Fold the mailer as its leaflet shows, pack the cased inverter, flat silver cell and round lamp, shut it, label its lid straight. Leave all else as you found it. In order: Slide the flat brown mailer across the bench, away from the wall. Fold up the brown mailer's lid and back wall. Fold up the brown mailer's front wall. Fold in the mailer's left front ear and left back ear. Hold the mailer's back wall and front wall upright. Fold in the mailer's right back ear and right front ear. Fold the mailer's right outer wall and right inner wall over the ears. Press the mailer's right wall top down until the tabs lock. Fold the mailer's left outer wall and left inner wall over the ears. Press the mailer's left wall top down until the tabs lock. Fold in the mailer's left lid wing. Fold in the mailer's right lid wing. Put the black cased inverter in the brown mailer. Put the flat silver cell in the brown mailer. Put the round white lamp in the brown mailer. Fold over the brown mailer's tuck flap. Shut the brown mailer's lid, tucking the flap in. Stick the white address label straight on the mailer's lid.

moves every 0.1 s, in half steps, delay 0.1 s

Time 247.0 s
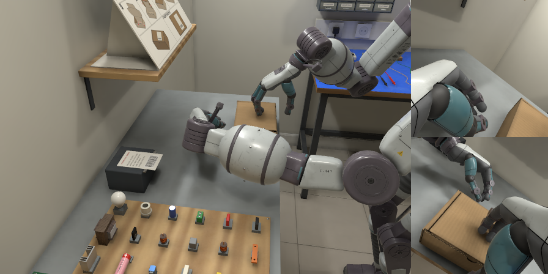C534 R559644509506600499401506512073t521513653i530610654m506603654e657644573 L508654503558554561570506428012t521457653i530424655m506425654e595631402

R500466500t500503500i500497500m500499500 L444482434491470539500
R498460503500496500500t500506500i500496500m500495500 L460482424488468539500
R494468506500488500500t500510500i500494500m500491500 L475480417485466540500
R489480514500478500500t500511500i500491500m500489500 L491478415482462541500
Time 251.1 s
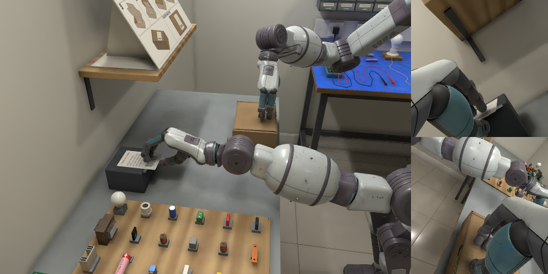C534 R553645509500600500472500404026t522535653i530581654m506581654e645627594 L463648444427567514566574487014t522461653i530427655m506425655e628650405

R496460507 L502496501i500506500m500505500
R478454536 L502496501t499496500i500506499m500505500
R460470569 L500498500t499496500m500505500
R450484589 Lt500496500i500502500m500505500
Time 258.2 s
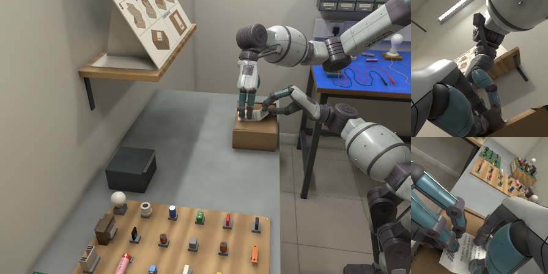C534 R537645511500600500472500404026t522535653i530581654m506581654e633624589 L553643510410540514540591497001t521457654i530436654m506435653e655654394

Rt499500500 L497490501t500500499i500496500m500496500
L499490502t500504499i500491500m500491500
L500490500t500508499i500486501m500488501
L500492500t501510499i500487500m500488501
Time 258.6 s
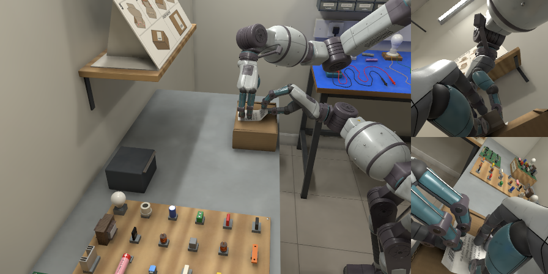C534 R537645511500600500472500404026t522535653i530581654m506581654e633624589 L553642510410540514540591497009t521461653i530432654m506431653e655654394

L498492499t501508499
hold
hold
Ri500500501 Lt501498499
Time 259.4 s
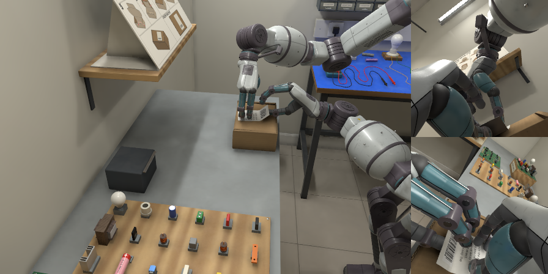C534 R537645511500600500472500404025t522535654i530581655m506581654e633624589 L553640510409540514540592497033t521472653i530419654m505419654e655654394

Rt498499500i500501500 Lt500495500
Lt500495500
R499506502 L499500502499500497500t500499500i500501500m500502500
R500494500 L499506502498500492500t500501500i500504500m500505500
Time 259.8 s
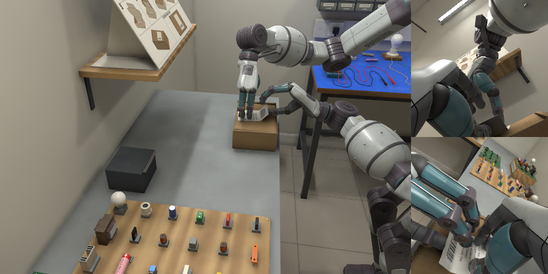C534 R537645511500600500472500404025t522535654i530581655m506581654e633624589 L553640510410540514540592497030t521469653i530419654m505419654e655654394

R503482511t498499499 L500510500498500485500
R513478541t500500499i500500499 L502514501497500482500i500504500m500505500
R521486569 L502514501497500482500i500504500m500505500
R526500584t501500500 L501516503496500484500i500504500m500505500
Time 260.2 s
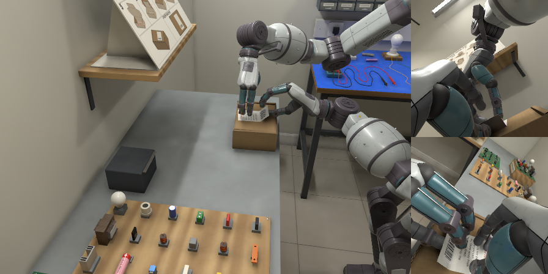C534 R538642514500600500472500404026t520535653i530581655m506581654e634623592 L553642510413548514548588496025t521469653i530423654m506424654e657655395

R522506576 L501516503498500485500i500504500m500505500
R512514545 L502514501i500504500m500505500
R504516516 Li500504500m500505500
R500518500 Li500505500m500505500
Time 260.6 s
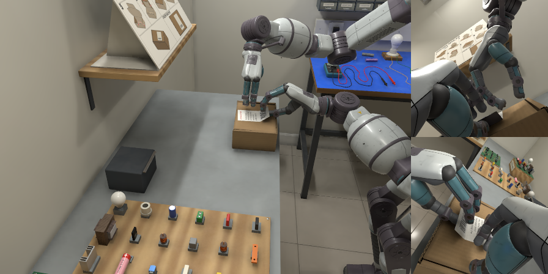C534 R542643529500600500472500404026t521535653i530581654m506581654e642621600 L553644511419557513557582495013t521462652i530428654m506430655e658655397

R500516500 Li500505500m500504500
Li500505500
R499504502 Lt500502501i500501499m500501499
Lt500499501i500501499m500501499
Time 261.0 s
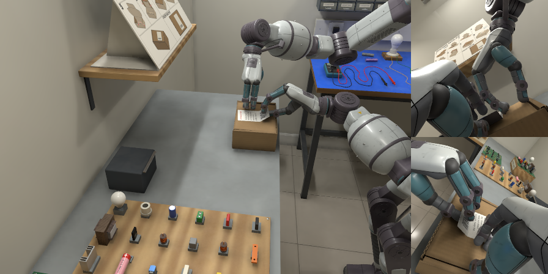C534 R542646528500600500472500404026t521535653i530581654m506581654e643622600 L553644510419557513557582495007t521461651i530434655m506435655e658655397

Lt501496500i500503498m500502499
Lt501497500
Lt501496499i500505499m501503499
Lt501496499
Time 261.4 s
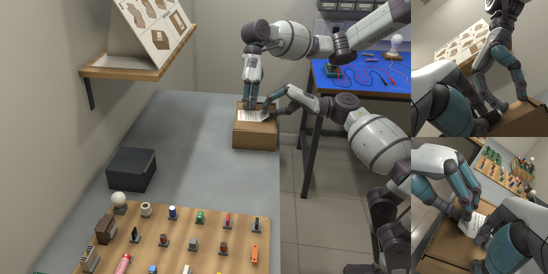C534 R542646528500600500472500404026t521535653i530581654m506581654e643622600 L554645510419557513557582495000t522457651i530437653m506437654e659655397

L497500501i500502500m500501500
Rm499500501 L497498501t500499500i500497500m500496500
L496496502t500501501i500491501m500491501
L495494501t500503502i500488501m500488501
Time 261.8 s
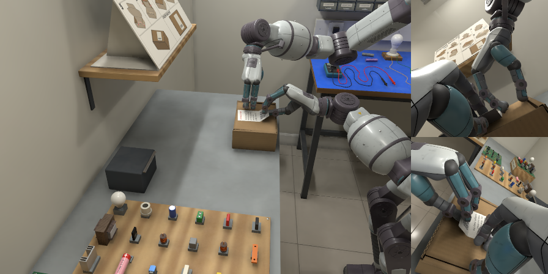C534 R542646528500600500472500404026t521535653i530581654m506581654e643622600 L553645511419557513557582495000t522456651i530437653m506436653e658655397

Lt500503502
L497498501t500503502
Rm500501501 Lm500501500
Li500503500m500505500
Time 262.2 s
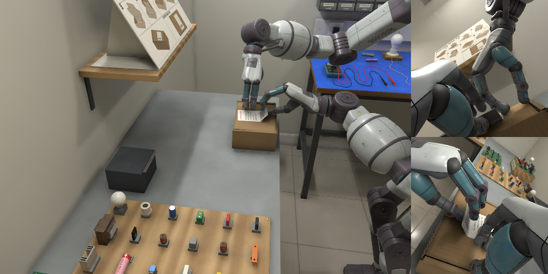C534 R542645528500600500472500404026t521535653i530581654m505581654e643622600 L553644511419557513556582495011t521457653i530426654m506426654e658655397

Rm501501501 L497504501498500499500t500501500
Li500504500m500505500
Li500504500m500505500
Li500504500m500505500
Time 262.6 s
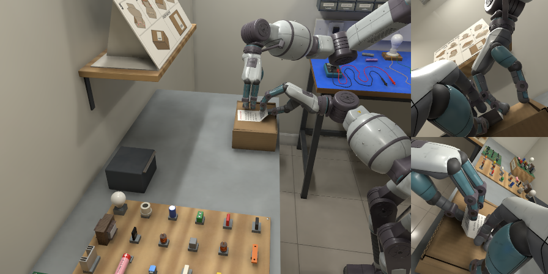C534 R542645529500600500472500404026t521535653i530581654m506581655e643622600 L553644511419557513557582494007t521457653i530429654m506431654e658655397

Li500504500
Li500504500
L500500500t500499500i500499500
Lt500495499i500501499m500501499
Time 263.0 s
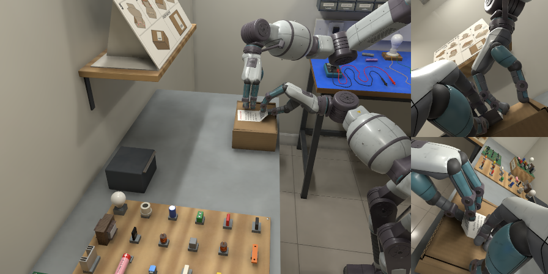C534 R542645529499600500472499404026t521535653i530581654m506581655e643622600 L553644511419557512557582494003t521457653i530433654m506435654e658655397

Lt501492498i500503498m500502499
Lt501492498
Rm499502500 Lt501493498i500504499m500503499
L500502500
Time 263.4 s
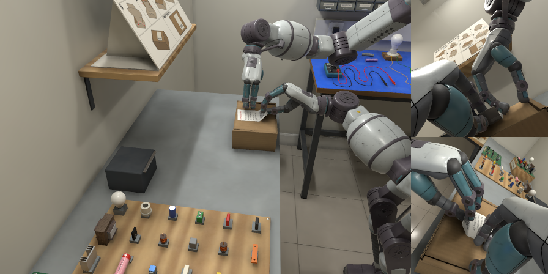C534 R542645529499600500472499404026t521535653i530581654m506581655e643622600 L553644511419557512557582494000t522454652i530435653m506436654e658655397

hold
Lm500503499
Rm500501501 Lt500493498
hold
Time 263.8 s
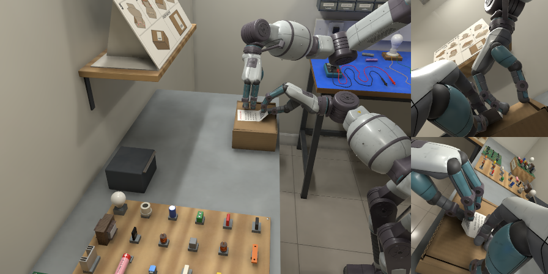C534 R542646529500600500472500404026t521535653i530581654m505581654e643622600 L553644511419557512557582494000t522454652i530436653m506436654e658655397

hold
L496496502
Rm500501501 L493490500m500503498
L492486502e486500501
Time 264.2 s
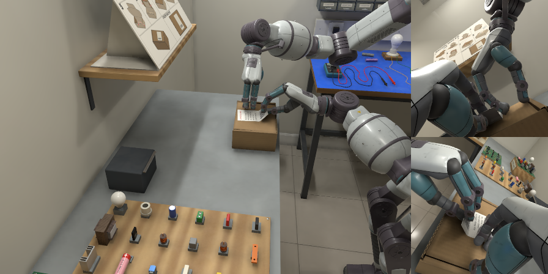C534 R542646529500600500472500404026t521535653i530581654m505581654e643622600 L553644511419557512557582494000t522453652i530436653m506437654e658655397

L492486502
Rm500501501 L490484501
Rm500502502 L490484501
Ri500500501 L490484501
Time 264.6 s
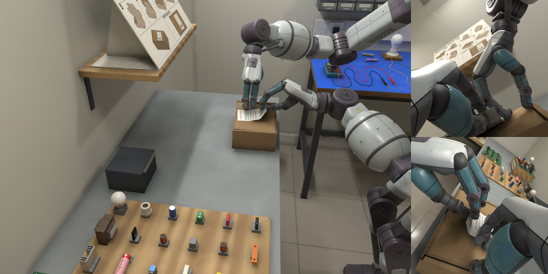C534 R542646528500600500472500404026t521535653i530581654m506581654e643622600 L551641511419557513557582494000t521453652i530435654m505436654e656655398

L490486501
Rm501502501 L492490502
Ri500502500
hold
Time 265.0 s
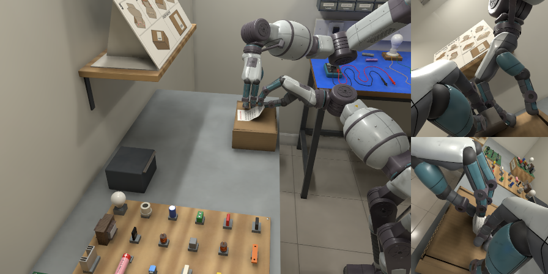C534 R542645529500600500472499404025t521535653i530579655m506581655e643622600 L549638511419557512557582494000t521454652i530435654m505436654e654655399

Ri500503500
Ri501504501m499501500
L497490501
L496478502
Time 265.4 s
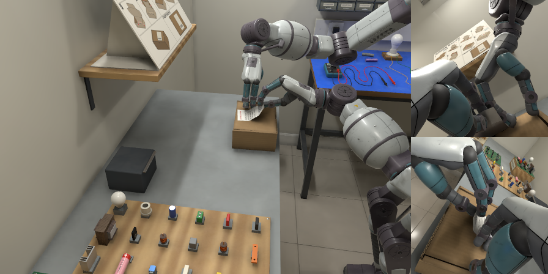C534 R542645529500600500472499404025t521535653i530579654m506582655e643622600 L549638511419557512557582494000t521454652i530435654m505436654e654655399

Ri500505501 L496466502
L500462500
L504452500t504492498i499504499m501503499e487498506
R502502501 L508444498e486498508
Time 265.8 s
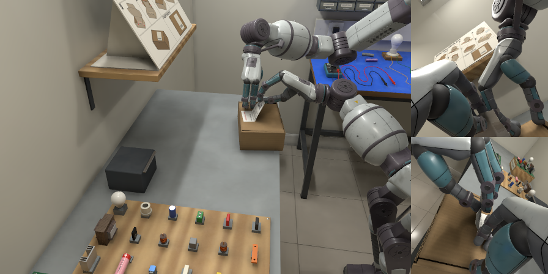C534 R542645529500600499472499404027t521535653i530582655m506581654e643622600 L549632511419557513557582494000t520454652i530435654m505438653e653655400

R497482512 L510458499t503497499i500502499m500501500
R492464521 L510476499m500501500
R493464519i500498500 L507490500
Rm500499499
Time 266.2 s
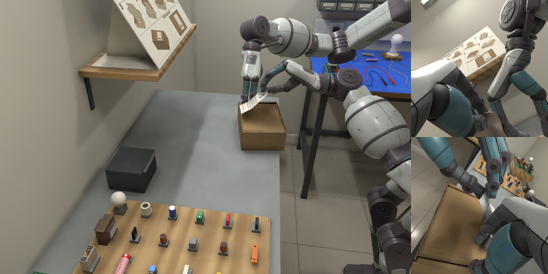C534 R541642531500600500472500404028t521535653i530584655m505582655e642620601 L551624511419557513557582494000t521453652i530435654m506437654e652655402

hold
hold
R491492511500494500500
R485484524500488500500 L500500500
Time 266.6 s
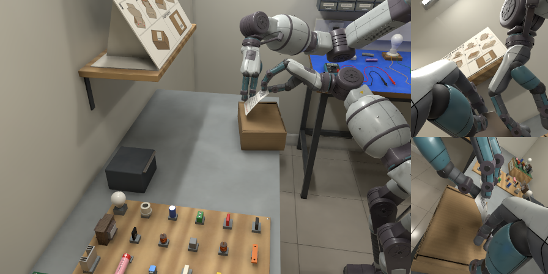C534 R541640532500600500472500404027t521535653i530582655m505581654e641619602 L551623511419557513557582494000t522453652i530435654m506437654e652655402

R481480531500484500500
R485484528500484500500
R490490517500490500500
R496496507
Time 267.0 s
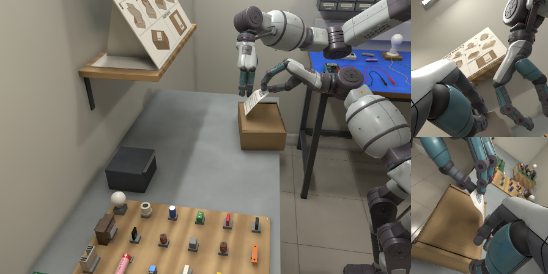C534 R538636538500600500483500402027t521535653i530582655m505581654e637615603 L551623511419557512557582494000t522453652i530435654m506437654e652655402

hold
hold
L506512501498500508500
L514524504493500515500
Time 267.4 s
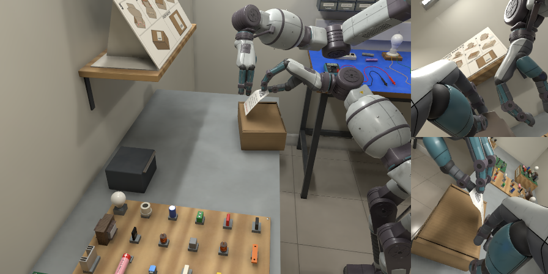C534 R537636538500600500483500401027t521535653i530582655m505581654e637615603 L551623511419557512557582494000t522453652i530435654m506437654e652655402

L517532506491502518500
L516528505493502519500
L514530504493500519500
L515530507491500518500
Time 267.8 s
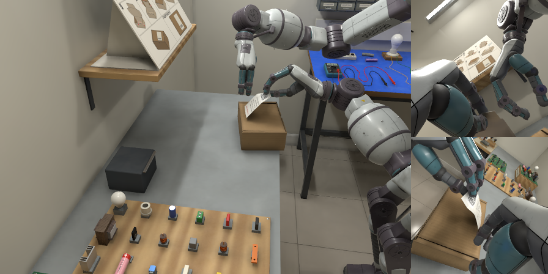C534 R537636538500600500483500401027t521535653i530582655m505581654e637615603 L554628512413548510547588490000t522453652i530435654m506437654e654655398

L509518505
hold
L500500500500500500500
hold
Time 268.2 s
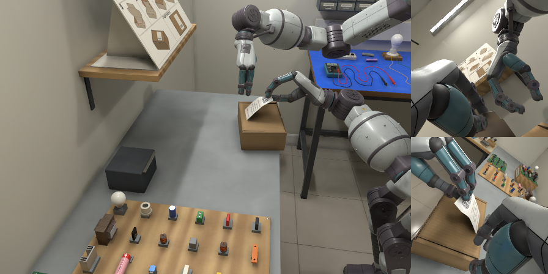C534 R537636538500600500483500401027t521535653i530582655m505581654e637615603 L556631512409541509539591486000t522453652i530435654m506437654e655655396

hold
L499502495500502500500e490496485
L497502489
R500500500 L497508489500502500500
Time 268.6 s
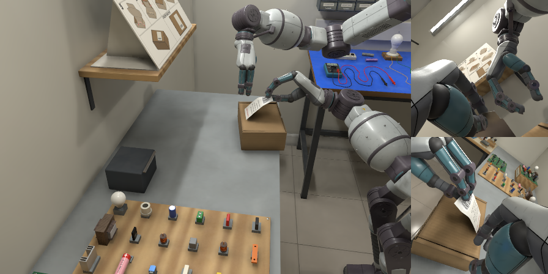C534 R537636538500600500483500401027t521535653i530582655m505581654e637615603 L556631512409541509539591486000t522453652i530435654m506437654e654654396

L500516496
L507524500
R502500497 L512530500
R503498476 L514532499
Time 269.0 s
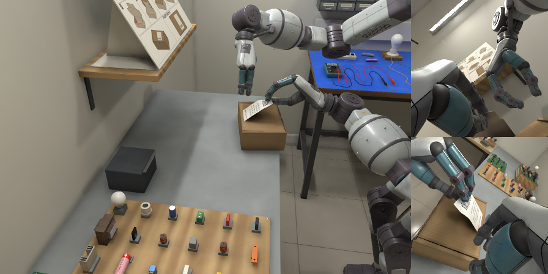C534 R537636538500600500483500401027t521535653i530582655m505581654e637615603 L556635511409541510539591486000t522453652i530435654m506437654e655654393

R506496452500498500500 L514532499
R509496440 L514532499
R509496442 L513530498
R506498464 L510520499
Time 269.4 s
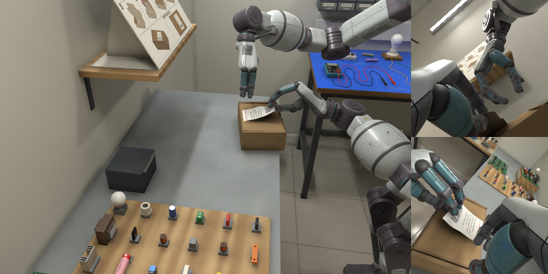C534 R539635530500600500484500401027t521535653i530582655m505581654e635616600 L559641511409540510539591486000t522453652i530435654m506437654e657654392

R502498485
hold
L499500502
hold
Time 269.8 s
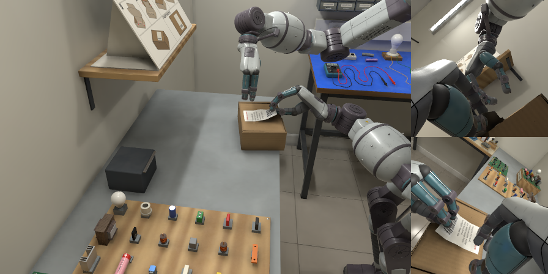C534 R539635525500600500484500401027t521535653i530582655m505581654e634617598 L560644511409540510539591486000t522453652i530435653m506437654e658654392

hold
hold
hold
hold
R500506472
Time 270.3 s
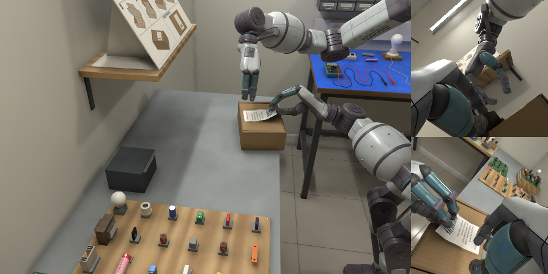C534 R539635525500600500484500401027t521535653i530582655m505581654e634617598 L560644511409541510539591486000t522453652i530435654m506437654e658654392

R501514440e486520466
R503518422e482526456 L500500500
R501518428
R501526456
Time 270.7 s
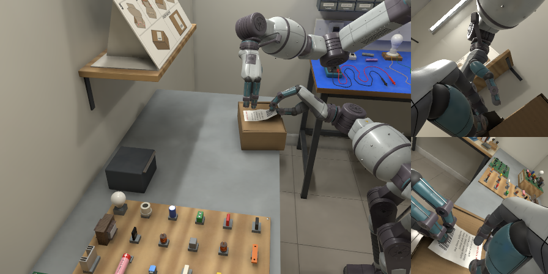C534 R540638514500600500484500401027t521535653i530582655m505581654e632621593 L560644511409541510539591486000t522453652i530435654m506437654e658654392

R500534484
R500532500
R500522500 Lt500497500i499503499m500502499
R501518498
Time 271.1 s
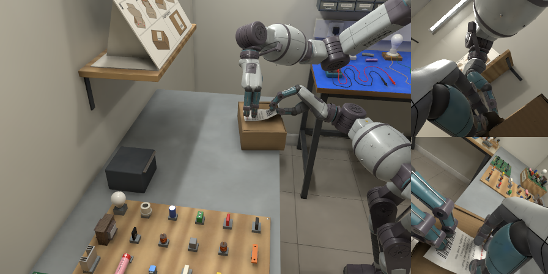C534 R540644510500600500484500401027t521535653i530582655m505581654e632623590 L560643511409541510539591486000t522453652i530435654m506438654e658654392

R500516500 L500500500t501498500m500501499
Ri500500499 L499496502t500499500i500501500
R501510503 L497494501t500500499i501500500m500499500
L496492502t500501499i501499500
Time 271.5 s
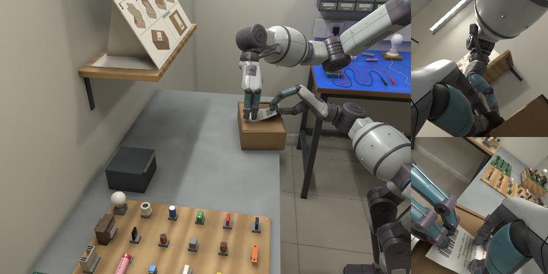C534 R540645510500600500484500401026t521535653i530581654m505581654e633624589 L560643511409541510539591486000t522454653i529435654m506438654e658654392

Rt501500500m500501500 L497492501i501498499m500498500
R500508500t501503499i500498500m500499500 L497490501t500501500i500498500m500498500
Rt501507499i500496500m500498500 L497490501t501503500i500496500m500496500
Rt501508498i500495499 L498490503t500508500i500492501m500491501
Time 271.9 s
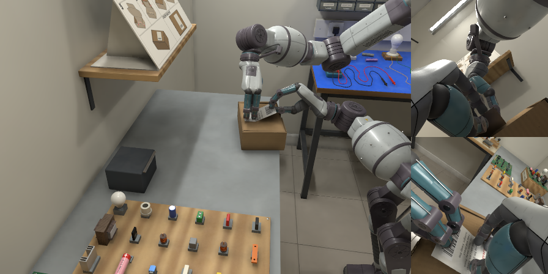C534 R540645510500600500484500401025t521535653i530581654m505581654e633624589 L559641511409541510539591486001t521456652i530433653m506436654e657654392

Rt501507499 L499490502t500513500i500488501m500486500
Rm500499500 Lt500512500m500487500
Rt500499501i500500501 Lt500510500m500492500
Rt500497501i500502501m500500501
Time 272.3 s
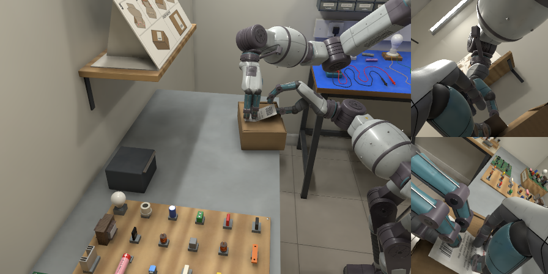C534 R540646510499600500484499401014t522543651i530576653m505579653e633624589 L559640511409541510539591486027t522469653i530422654m506421654e657654393

Rt499496501m500501501 L499500502i500499500
Rt499495501i500503501 Lt500500501
Rt499495501 L506498501t500498501
Ri500503501 L513498498e501498494
